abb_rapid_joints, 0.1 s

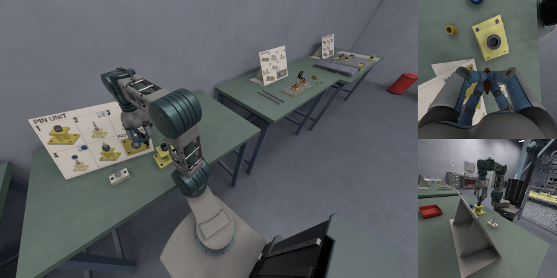R joints 17 -20 -3 101 1 83 -103, 526 -29 166, -1 0 -100, -27 96 0, 9, tips 0 -13 156, 12 0 156, 0 15 157, -15 0 157. Torso joints 515. Base. Camera -5 104 628, 47 -51 -72, -74 -68 0
MoveAbsJ [16.6,-20.4,-3.5,101.2,1.1,82.6,-102.6], vmax, fine, tool0;
g_MoveTo 8.6;
Set_thumb [0.0,-12.8,155.8];
Set_index [12.4,0.0,156.3];
Set_middle [0.0,14.7,156.9];
Set_ring [-15.4,0.0,156.8];
Set_torso [514.5];
Set_base [0.0,0.0,0.0];

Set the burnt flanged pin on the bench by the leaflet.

MoveAbsJ [14.2,-20.6,1.7,103.4,0.1,74.9,-99.1], vmax, fine, tool0;
g_MoveTo 0.0;
Set_thumb [0.0,12.9,138.1];
Set_index [-25.3,0.0,124.6];
Set_middle [-1.0,-26.2,123.9];
Set_ring [25.5,0.0,123.9];
